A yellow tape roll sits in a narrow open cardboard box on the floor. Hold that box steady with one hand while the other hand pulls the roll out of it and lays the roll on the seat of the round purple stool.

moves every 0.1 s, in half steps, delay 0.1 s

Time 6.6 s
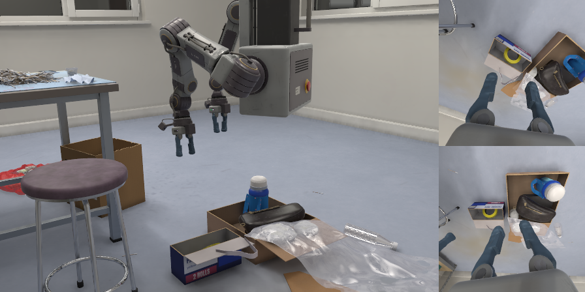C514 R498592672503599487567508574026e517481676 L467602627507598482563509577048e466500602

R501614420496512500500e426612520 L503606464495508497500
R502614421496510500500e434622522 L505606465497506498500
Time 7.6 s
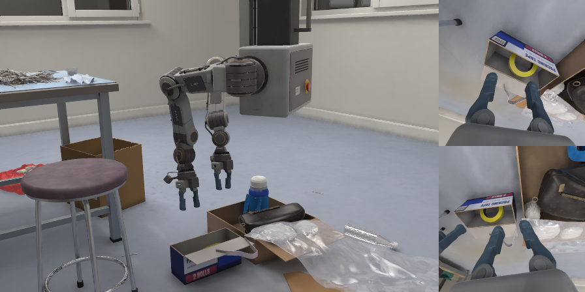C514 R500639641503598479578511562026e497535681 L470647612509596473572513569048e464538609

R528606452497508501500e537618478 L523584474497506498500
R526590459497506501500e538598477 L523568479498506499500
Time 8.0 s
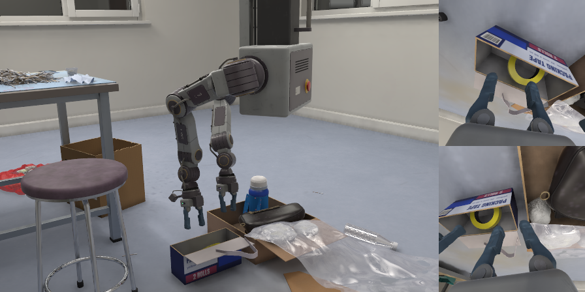C514 R505660630502597477581512557026e503556677 L475664607510595470574513566048e468552609

hold
hold
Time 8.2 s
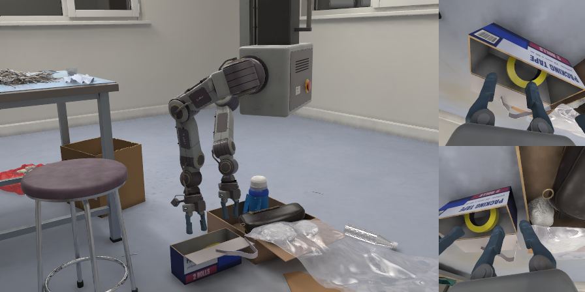C514 R506664628502597476582512556026e505561676 L476667606509595470575513565048e470556608

hold
hold
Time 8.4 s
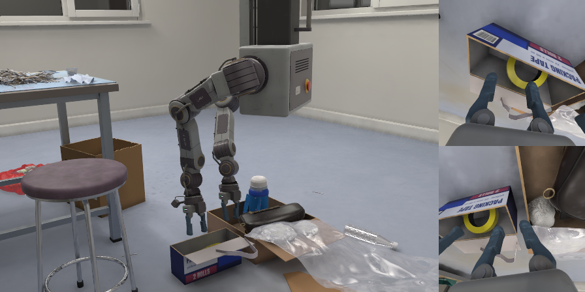C514 R507665628502597476582512556026e505561675 L476668606509595470575513565048e470556608

R500520496499498502500e511522497 L503516495
R500542488e525542490 L503536488
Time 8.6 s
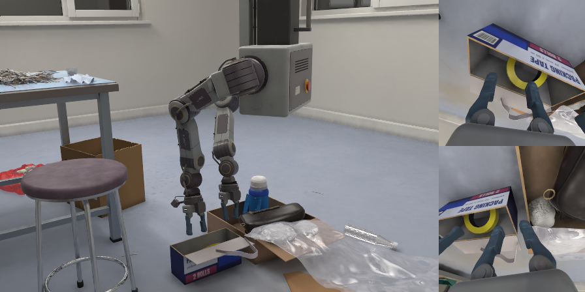C514 R506665628502597476582512556026e505561675 L476668606509595471575513565048e470556608

R501562484 L507560478498500499500
R503568481e545560467 L508576472
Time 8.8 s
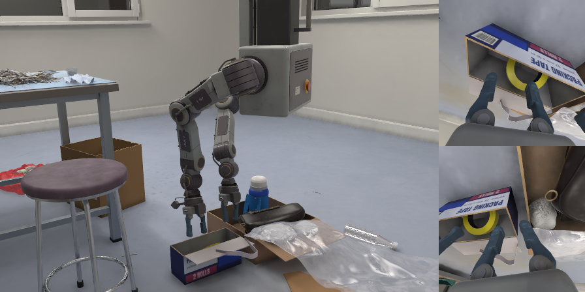C514 R506668628502597476582512556026e507564675 L476670605509595471575513565048e471558608

R502564482e547556466 L510576473
R502552485500500500474e541546469 L508570476499500502460
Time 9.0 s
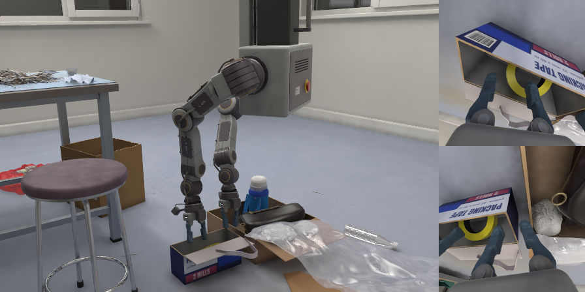C514 R506673626502597476582512556026e510569672 L477676603510595470575513565048e474564606

R503532492 L506556483501500503460
R499516497 L504544486502500501460
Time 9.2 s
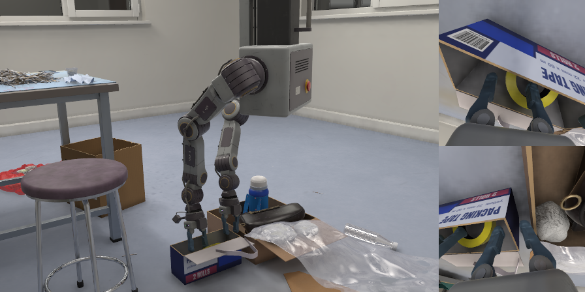C514 R507678625502597476582512556026e514574669 L477682601510595469575513565048e478571603

L503528492502500501460
L499514497502500501462
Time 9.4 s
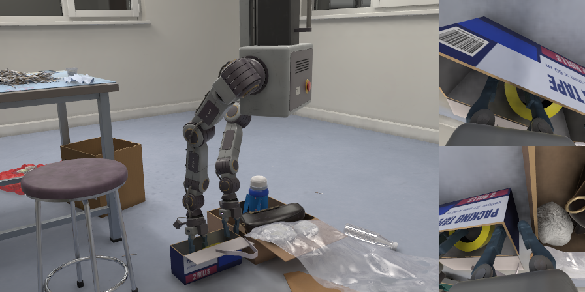C514 R507680624502597476582512556022e515575668 L478685600509595469575514565042e482575601

hold
hold
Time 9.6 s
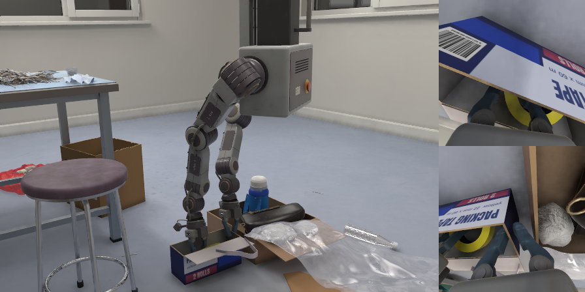C514 R506680624502597476582512556003e515575668 L478688599509595470575513565020e484577600

L500500500
hold
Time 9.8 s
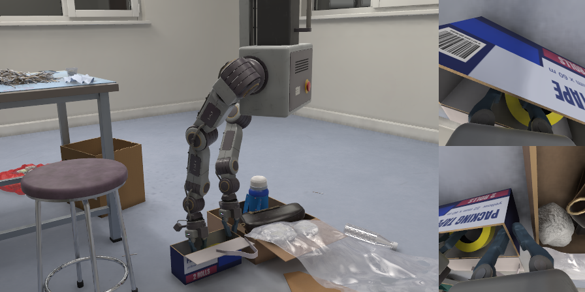C514 R506680624502597476582512556003e515575667 L478688599509595470575513565017e484577600

hold
L500500500
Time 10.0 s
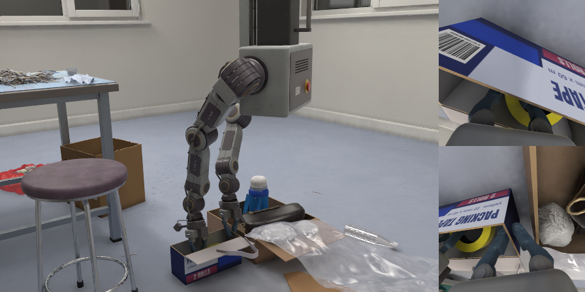C514 R506680624502597476582512556002e515575667 L478688599509595470575513565017e483577600

hold
hold
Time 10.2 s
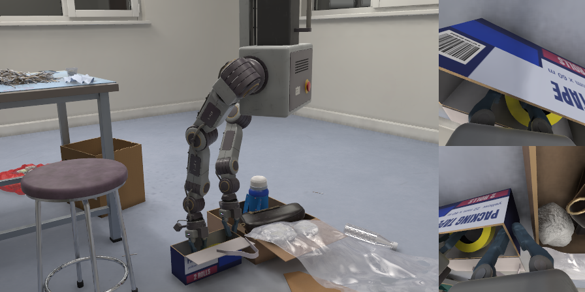C514 R506680624502597476582512556002e515575667 L478688599509595470575513565016e483577600

L500486500
L500472500
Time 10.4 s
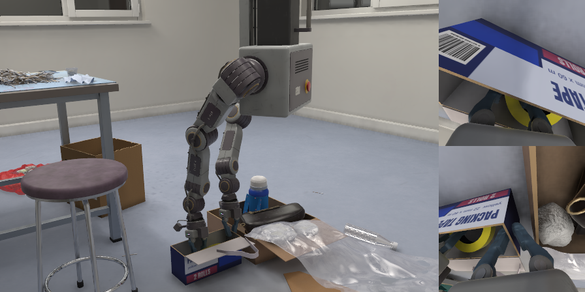C514 R506680624502597476582512556002e515575667 L478688599509595470575513565016e483577600

L498458499
L498448496498500499500
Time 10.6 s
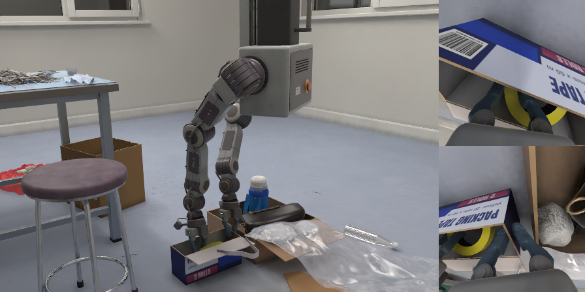C514 R507680624502597476582512556002e515575667 L478685599509595470575514565016e481575601

L496436491
L495428485
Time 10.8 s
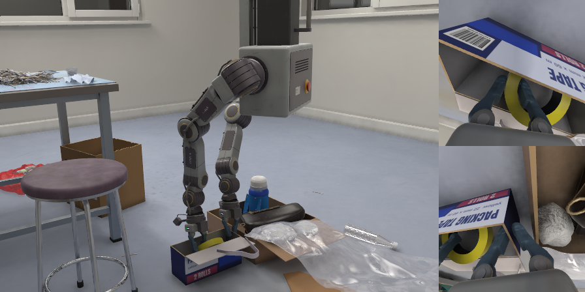C514 R507680624502597476582512556002e515575667 L478681599509595470575514565016e477570603

L494418480
L492410476
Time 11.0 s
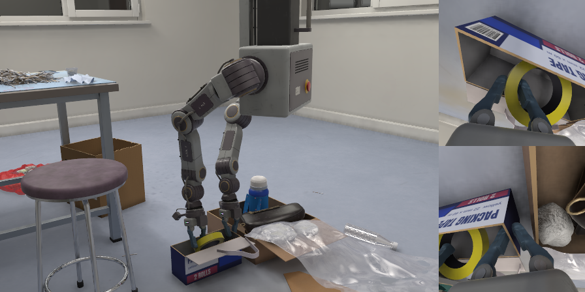C514 R507680624502597476582512556002e515575667 L477675598509595470575514565016e472564604

L488404474
L484402476
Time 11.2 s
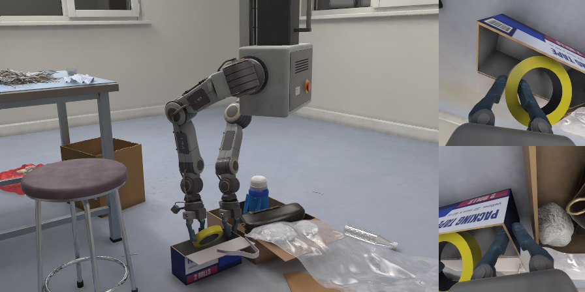C514 R507680624502597476582512556002e515575667 L477667596509595470575514565016e467557605

L482414479
L485430486
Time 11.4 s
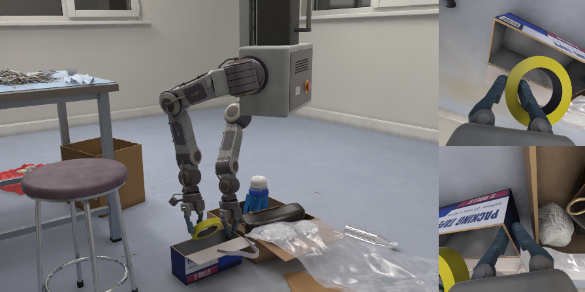C514 R506680624502597476582512556002e515575667 L475659594509595470575514565016e463549604

L491456492
L496478495
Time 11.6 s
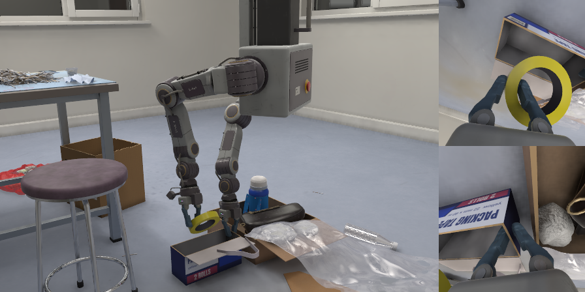C514 R506680624502597476582512556002e515575667 L474654593509595470575514565016e461543604

hold
hold
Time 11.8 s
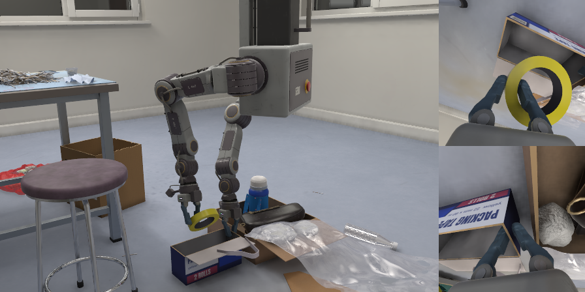C514 R506680624502597476582512556002e515575667 L474652592509595470575514565016e460540604

hold
L492480502502498504500
L482458505506494506500
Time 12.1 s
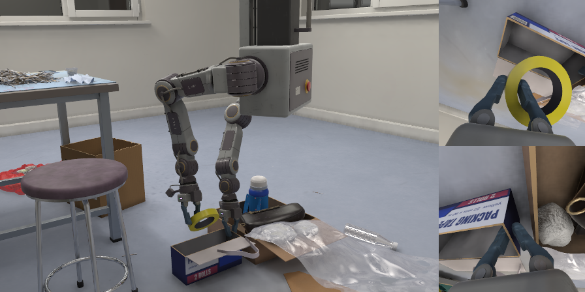C514 R507680624502597476582512556002e515575667 L474652592509595469575514565016e460540604

L473434509510490511500
L465418511510486514500
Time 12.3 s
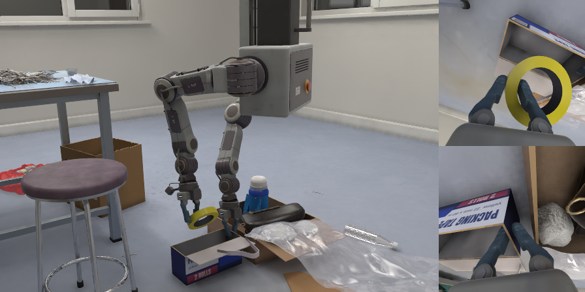C514 R507680624502597476582512556002e515575667 L473649593508595471574514566016e459537603

L458400511513484517500e484398466
L451388510514482518500
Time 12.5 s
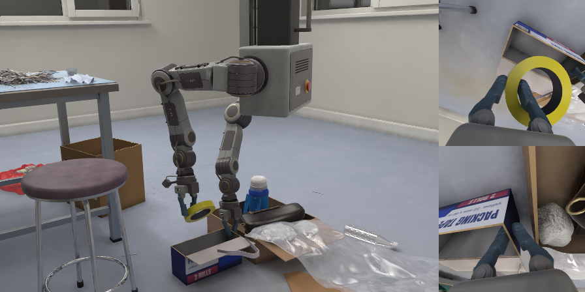C514 R507680624502597476582512556002e515575667 L470643593505596474571515569016e458530602

L445380505515480521500
L440376502517480522500
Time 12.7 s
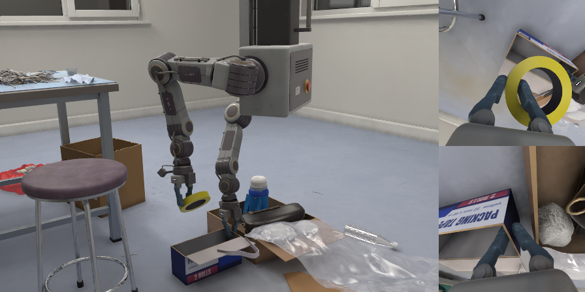C514 R506680624502597476582512556002e516575667 L467636594502597477568515572016e456521599

L436376497517478525500
L432378492519476526500
